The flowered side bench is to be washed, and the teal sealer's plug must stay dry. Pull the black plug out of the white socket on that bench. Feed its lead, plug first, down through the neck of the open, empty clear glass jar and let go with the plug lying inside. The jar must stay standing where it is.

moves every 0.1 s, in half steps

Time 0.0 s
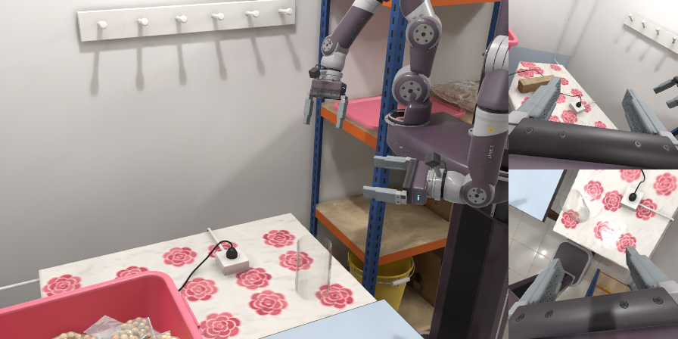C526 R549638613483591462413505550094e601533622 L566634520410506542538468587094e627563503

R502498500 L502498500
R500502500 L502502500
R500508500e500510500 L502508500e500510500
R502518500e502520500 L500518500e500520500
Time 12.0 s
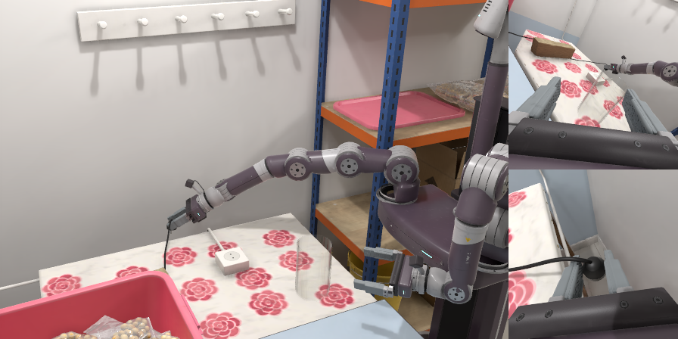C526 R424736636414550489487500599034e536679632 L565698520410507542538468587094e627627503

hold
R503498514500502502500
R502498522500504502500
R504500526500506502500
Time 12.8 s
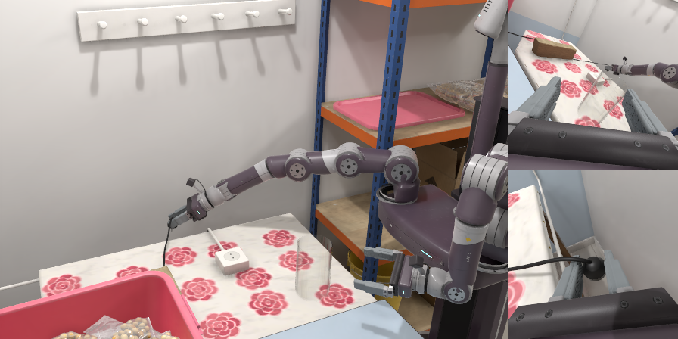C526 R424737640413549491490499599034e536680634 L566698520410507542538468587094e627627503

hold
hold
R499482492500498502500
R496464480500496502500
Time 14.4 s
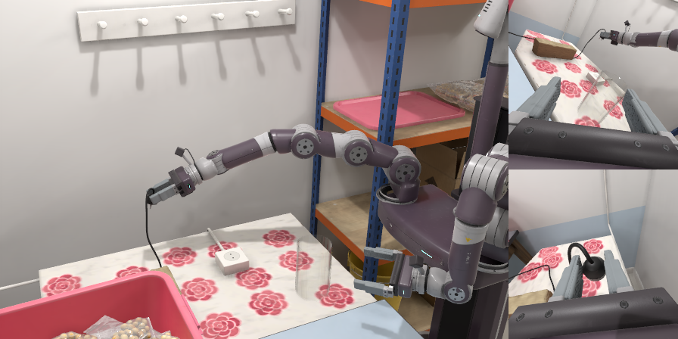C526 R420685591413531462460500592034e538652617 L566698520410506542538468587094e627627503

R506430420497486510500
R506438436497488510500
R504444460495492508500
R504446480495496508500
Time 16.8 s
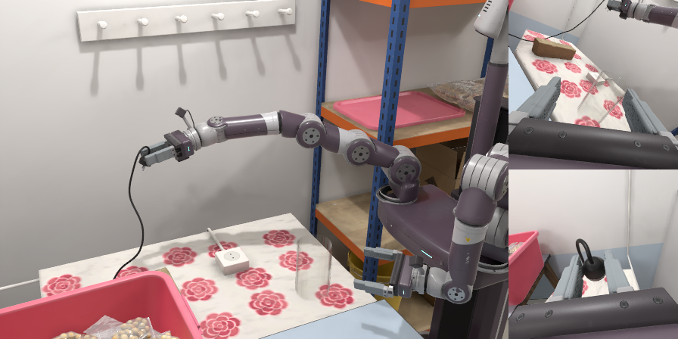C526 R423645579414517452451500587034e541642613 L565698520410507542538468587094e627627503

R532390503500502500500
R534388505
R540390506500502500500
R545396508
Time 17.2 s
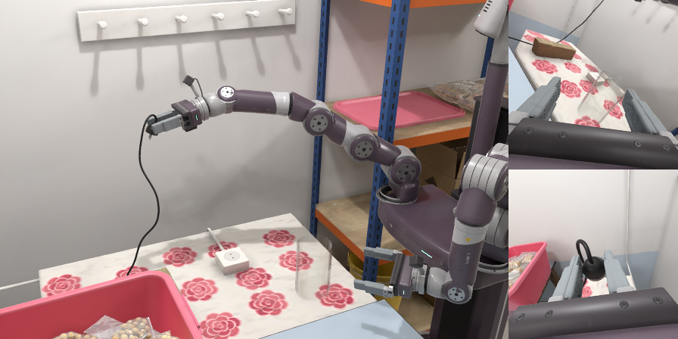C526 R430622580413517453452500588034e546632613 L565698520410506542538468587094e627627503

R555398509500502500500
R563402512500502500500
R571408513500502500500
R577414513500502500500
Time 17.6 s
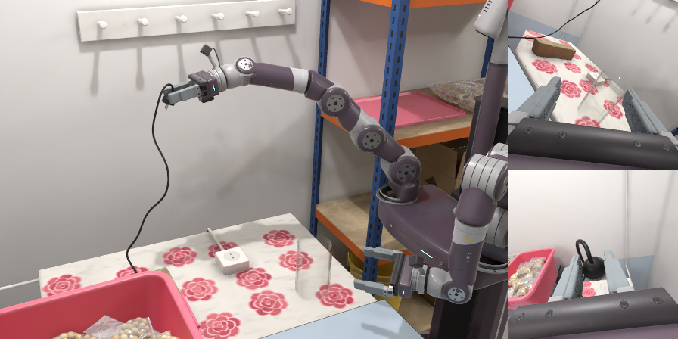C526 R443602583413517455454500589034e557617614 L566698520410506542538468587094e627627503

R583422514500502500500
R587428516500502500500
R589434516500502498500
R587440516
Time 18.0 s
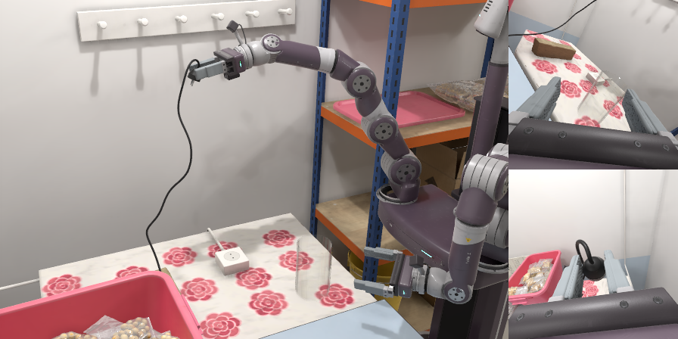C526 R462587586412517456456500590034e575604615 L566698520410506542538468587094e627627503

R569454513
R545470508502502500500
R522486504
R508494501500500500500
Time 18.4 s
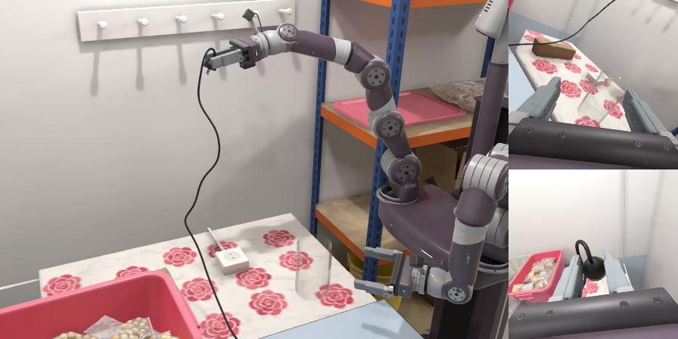C526 R470582588411517457456499590034e585599616 L566698520410506542538468587094e627627503

hold
hold
hold
hold
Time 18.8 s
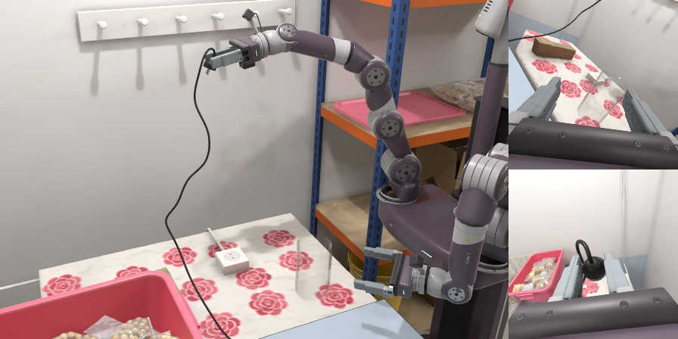C526 R470582588411517457456500590034e585599616 L566698520410506542538468587094e627627503

hold
hold
hold
hold
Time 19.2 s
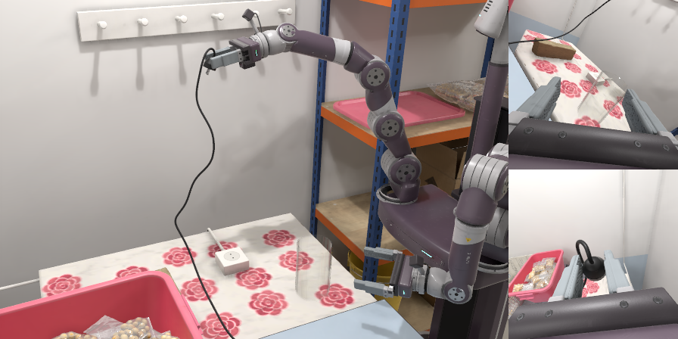C526 R470582588411517457456500590034e585599616 L566698520410506542538468587094e627627503

hold
hold
hold
hold
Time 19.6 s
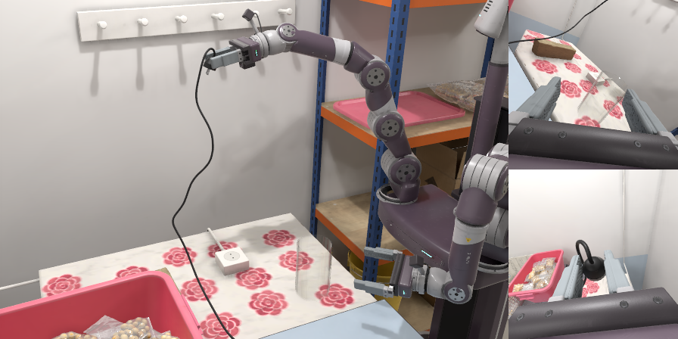C526 R470582587411517457456500590034e585599616 L566698520410506542538468587094e627627503

hold
hold
hold
hold
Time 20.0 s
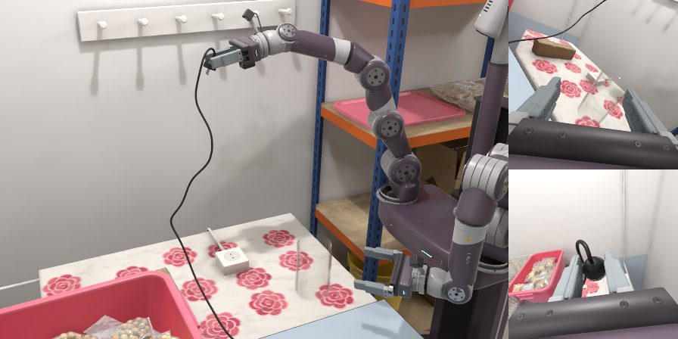C526 R470582587411517457456500590034e585599616 L566698520410506542538468587094e627627503

hold
hold
hold
hold
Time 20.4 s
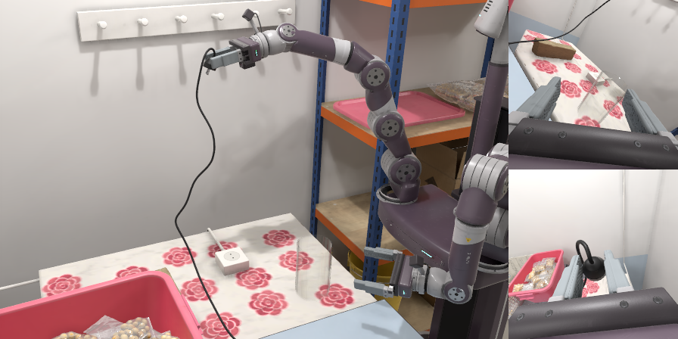C526 R470582587411517457456500590034e585599616 L566698520410506542538468587094e627627503

hold
hold
hold
hold
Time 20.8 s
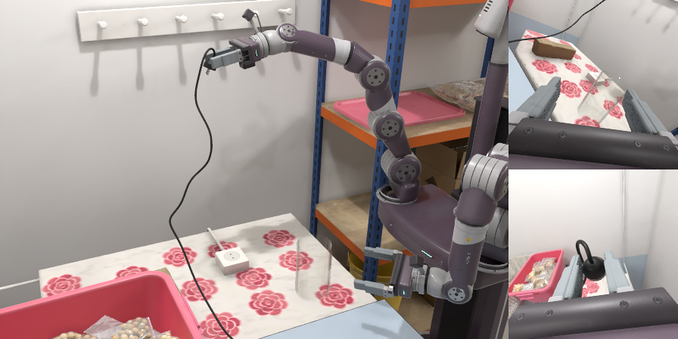C526 R470582587411517457456500590034e585599616 L566698520410506542538468587094e627627503

hold
hold
hold
hold
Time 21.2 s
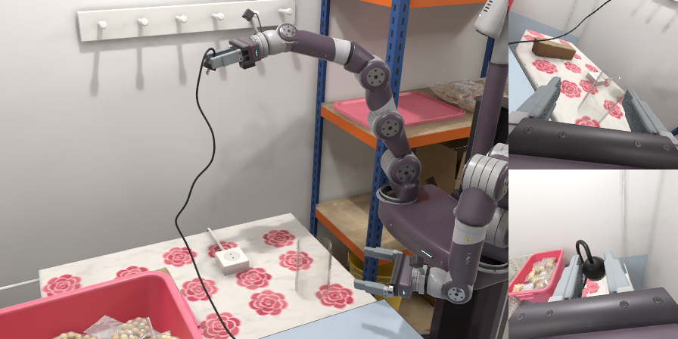C526 R470582587411517457456500590034e585599616 L566698520410506542538468587094e627627503

hold
hold
hold
hold
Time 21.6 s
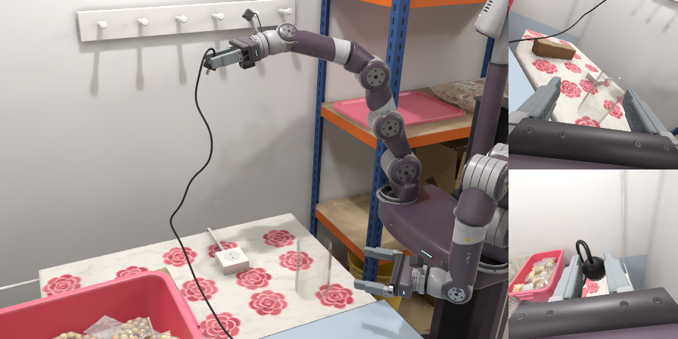C526 R470582587411517457456500590034e585599616 L566698520410506542538468587094e627627503

R508518499502498498500
R514544497505494494500
R520572496507488491500
R525594492509486487500
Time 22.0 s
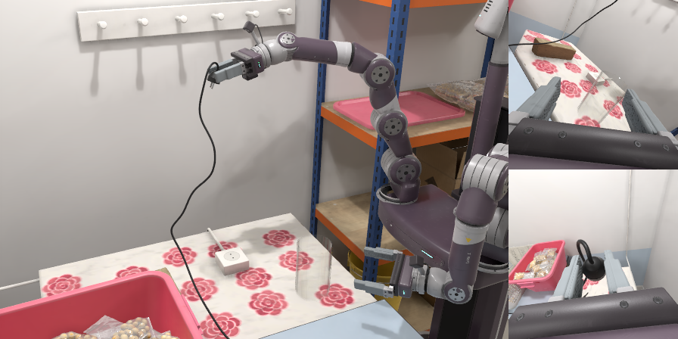C526 R472594587415523453451498587034e588598617 L566698520410506542538468587094e627627503

R527608491511484485500
R529612491512484483500
R531612491512482483500
R531612493512482483500
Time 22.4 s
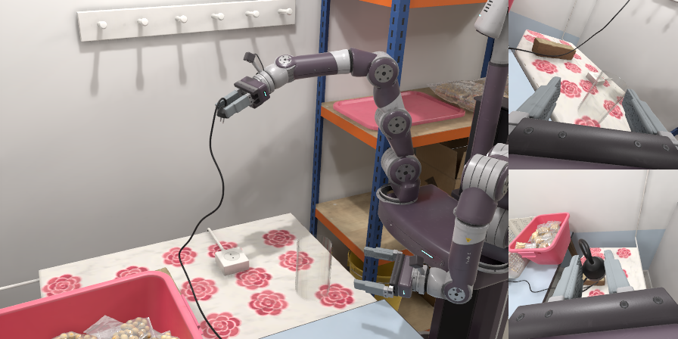C526 R478618584424536445441497580034e591597617 L566698520410506542538468587094e627627503

R531612493512484483500
R531610493511484485500
R531610491511482485500
R529612493511484485500
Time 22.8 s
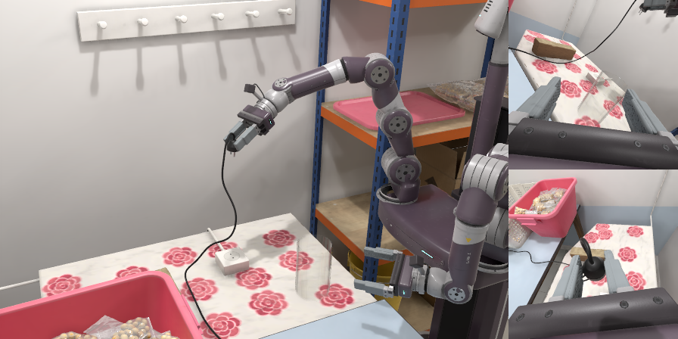C526 R484643583436549441431498572034e588598618 L566698520410506542538468587094e627627503

R525610494511484485500
R523612494511484485500
R518612496509490487500
R514610497509496489500
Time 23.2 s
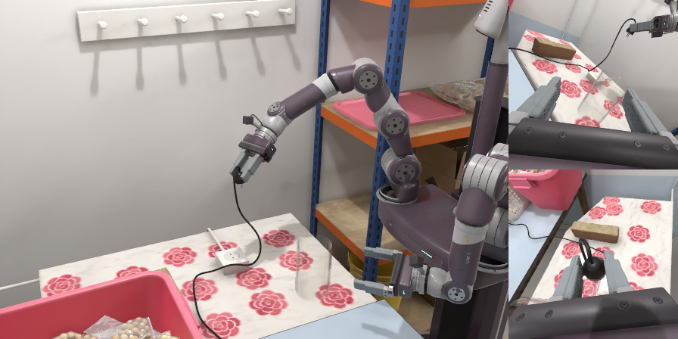C526 R487668581447559440425500566034e580601618 L566698520410507542538468587094e627627503

R510610499509500491500
R506612501509502493500
R502610500509504493500
R502610500509504493500
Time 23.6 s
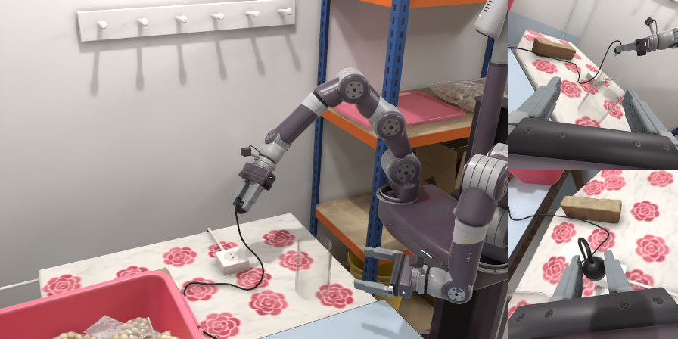C526 R487692581450566444426500567034e570608616 L566698520410507542538468587094e627627503

R504610502509502493500
R507610509509502493500
R520602520509504493500
R539592534509504493500
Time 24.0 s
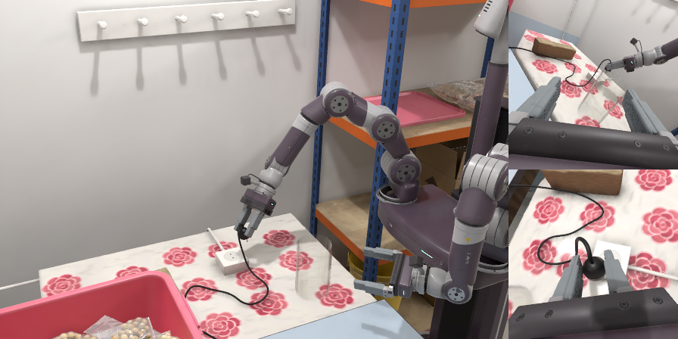C526 R490716584453573449427500568034e560618615 L565699520410507542538468587094e627627503

R559574552511504493500
R572554563509502491500
R582538568509502491500
R584530570509502493500
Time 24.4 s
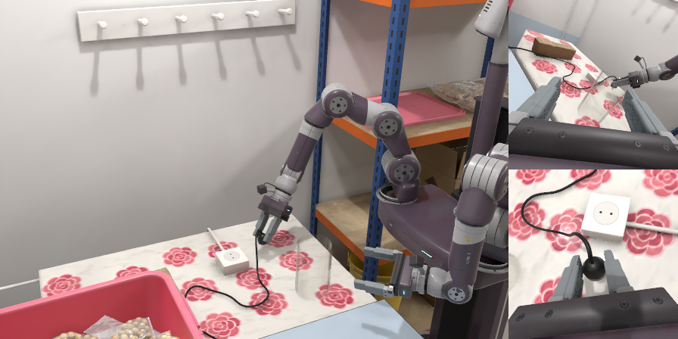C526 R505727597456578455429500570034e562621620 L566698520410506542538468587094e627627503

R582526568507502493500
R577524561505502494500
R567524555
R556522547
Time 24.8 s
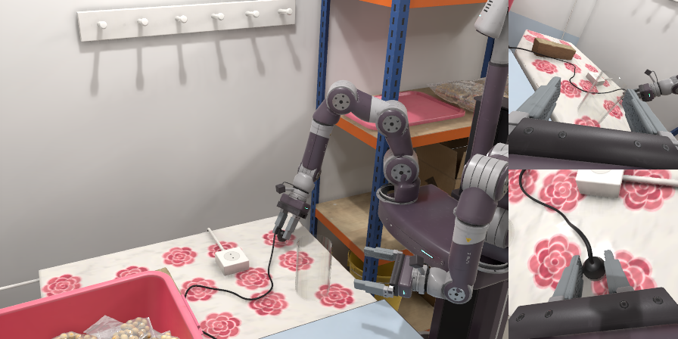C526 R521733610458580458429500571034e566621629 L566698520410506542538468587094e627627503

R541518536
R528514523500500498540
R515508509
R506502503
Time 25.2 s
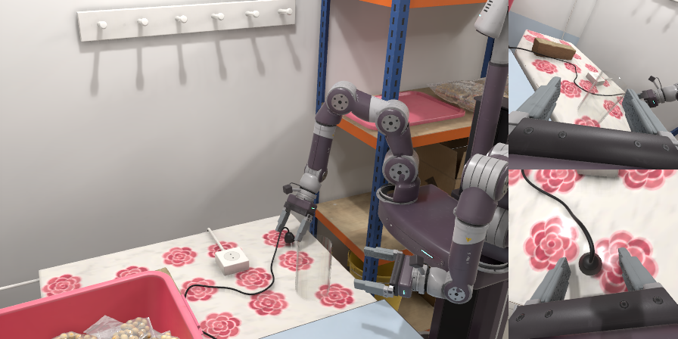C526 R525736614458581458429500571074e568623633 L566698520410506542538468587094e627627503

hold
R502496500
R506488505
R511478511
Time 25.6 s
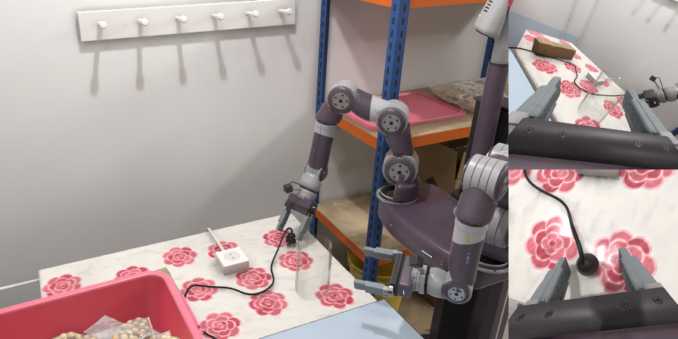C526 R526735615458581458429500571074e568622633 L566698520410506542538468587094e627627503

R518464518
R522456522
R518462518
R515474511
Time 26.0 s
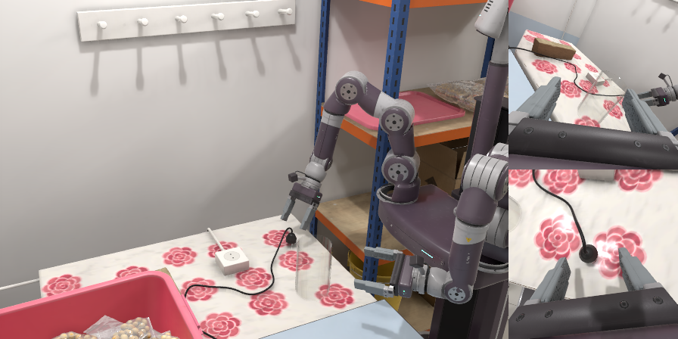C526 R530727619458581458429500571074e574616635 L566698520410506542538468587094e627627503

R507488507
R502496502
hold
hold
R495490485500492500500
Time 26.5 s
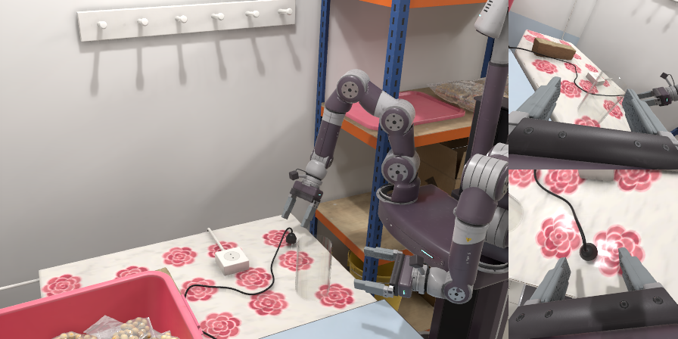C526 R531726620459581458429500571074e576614635 L566698520410506542538468587094e627627503

R489480469502484500500
R481474448502476500500
R474470431500468500491
R470474419500464500500
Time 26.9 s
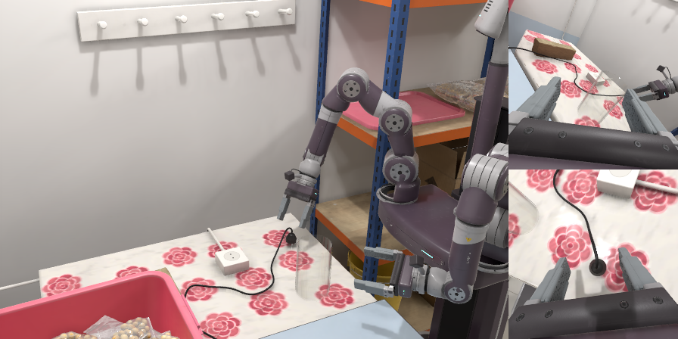C526 R527721609466582453418500558074e574612629 L566698520410506542538468587094e627627503

R468482417500462500482
R466490414500462500500
R466496414500462500490
R466500412500462500500
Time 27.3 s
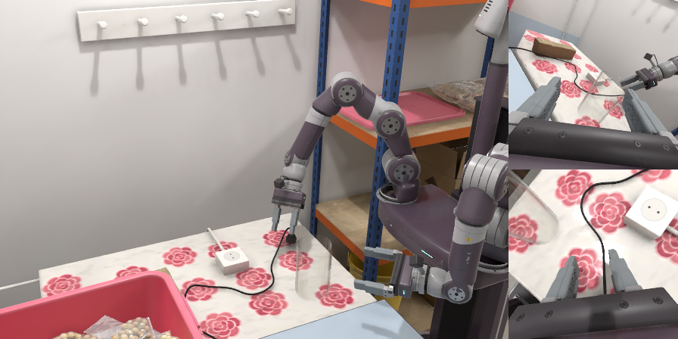C526 R519719591481583447406500533046e567613620 L566698520410507542538468587094e627627503

R466504414500464500494
R471520425500468500500
R478540436500474500500
R486566455498486502500
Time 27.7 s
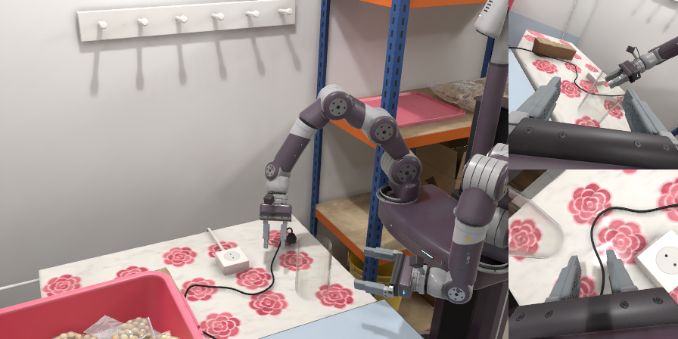C526 R513724574495583445400501510040e557621611 L566699520410507542538468587094e627627503

R495578471498496502500
R499568486
R501548494
R502532498
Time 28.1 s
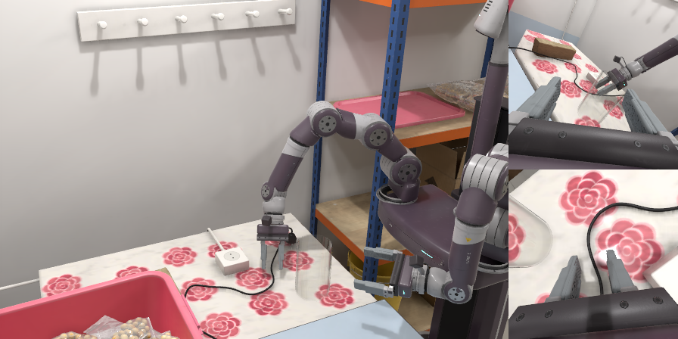C526 R512738570496583444400501508040e550632608 L566698520410507542538468587094e627627503

R502522500
hold
R502502502
hold
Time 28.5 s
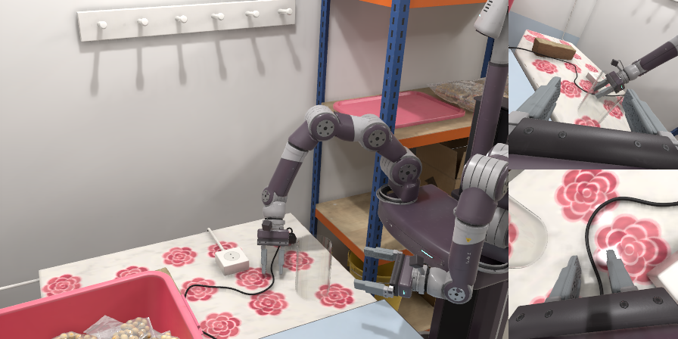C526 R512741570496583444400500508040e549634608 L566698520410506542538468587094e627627503

R502498500500500500460
hold
hold
hold
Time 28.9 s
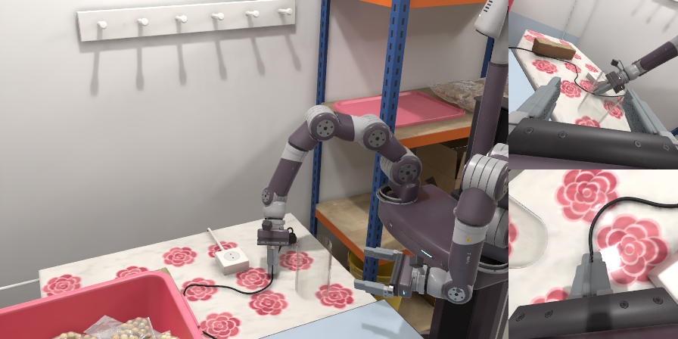C526 R512741570496583444400500508004e549634608 L566698520410506542538468587094e627627503

hold
hold
R502486504498504502500
R505472511496508502500
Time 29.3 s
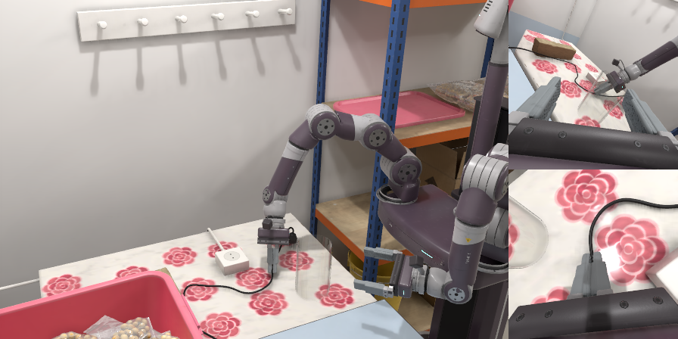C526 R512739570494582444400500510004e550633608 L565699520410506542538468587094e627627503

R508446521492516501500
R511424529488522501500
R514408540486524503500
R518402548486524503500
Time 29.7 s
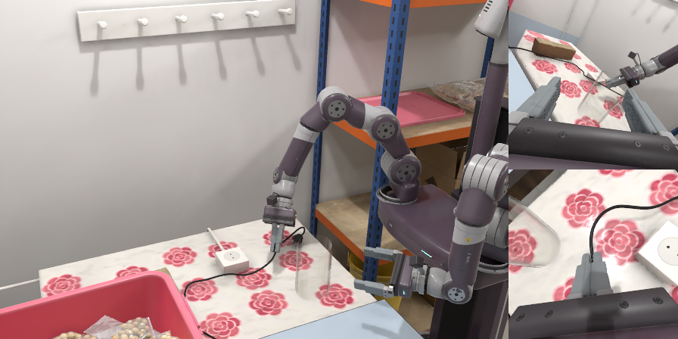C526 R514723578483577438403499526004e558622615 L566698520410506542538468587094e627627503

R519400552486526503500
R519398554486526503500
R519398554485526505500
R517398552487526505500
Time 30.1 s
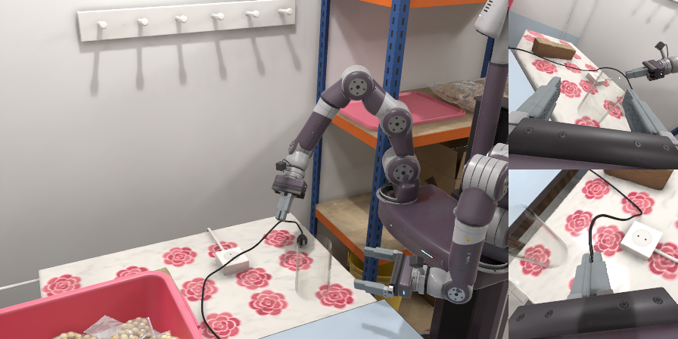C526 R518702589467569436410499545004e575608622 L566698520410506542538468587094e627627503

R514398545487526505500
R509398537487526507500
R504398524487526509500
R501398514489526507500
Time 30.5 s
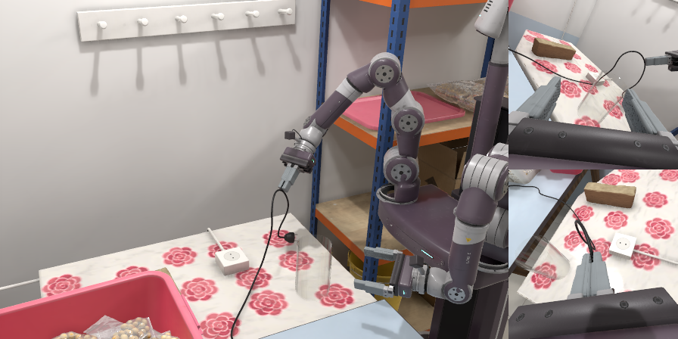C526 R520680597451561438421499561004e595599622 L566698520410506542538468587094e627627503

R497398506489522507500
R498398498491516507500
R501398486495508506500
R506400474
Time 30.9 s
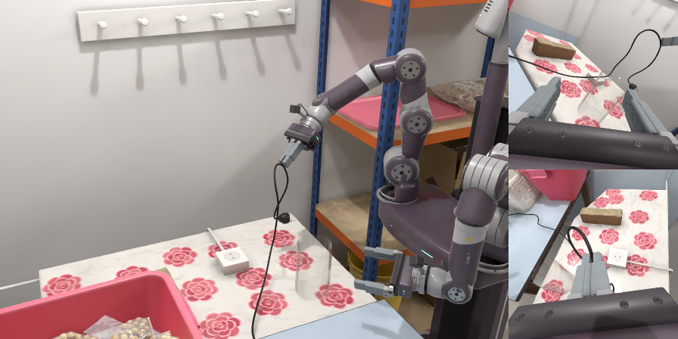C526 R520658595443556440428499569004e612595618 L566698520410506542538468587094e627627503

R512402461498496502500
R515406449498492500500
R518424437498488500500
R523444424498486500500
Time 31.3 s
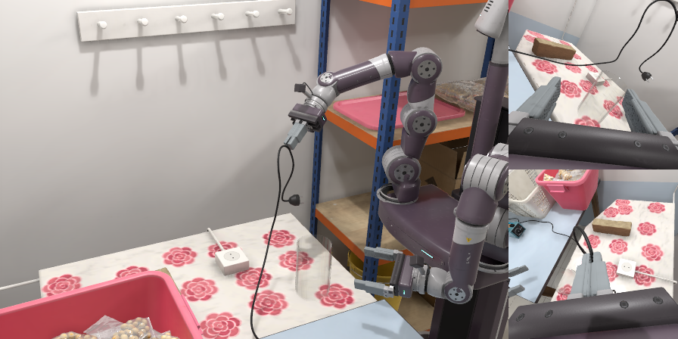C526 R524641583447556437424500565004e621594617 L566698520410506542538468587094e627627503

R529468410498484500500
R532486401500482502500
R532496401500482502500
R531498406498482500500
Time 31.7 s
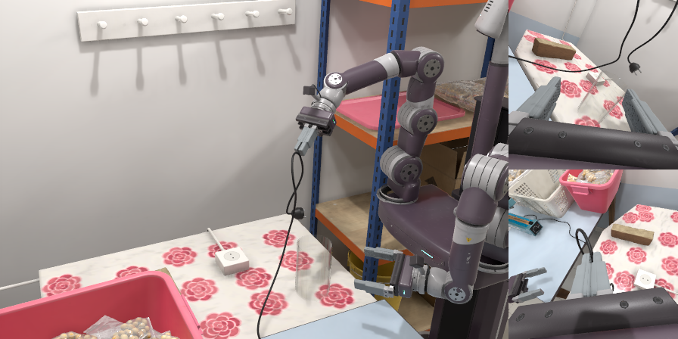C526 R530638562454556432417499555003e622594620 L566698520410506542538468587094e627627503

R528500418498484500500
R525500430498486500500
R521500444498490500500
R516502455498492500500
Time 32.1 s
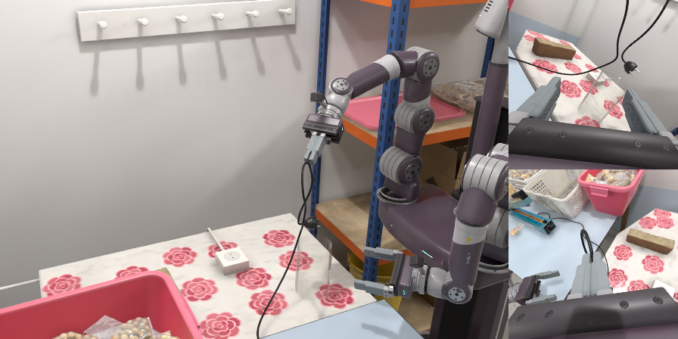C526 R535638548460556427412500548003e619594620 L566698520410506542538468587094e627627503

R511502469500494500500
R508500479500496500500
hold
R502500498
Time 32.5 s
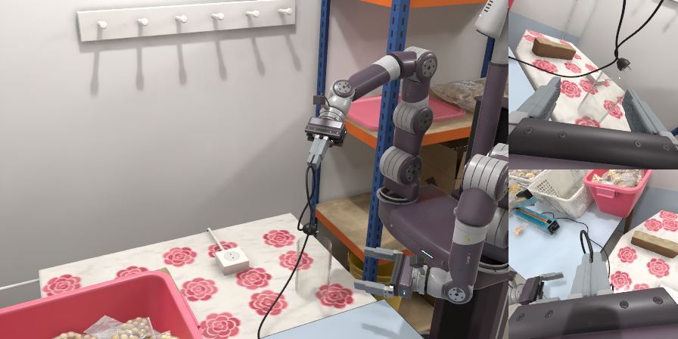C526 R536638544462556427411500546003e617594619 L566698520410506542538468587094e627627503

hold
hold
hold
hold
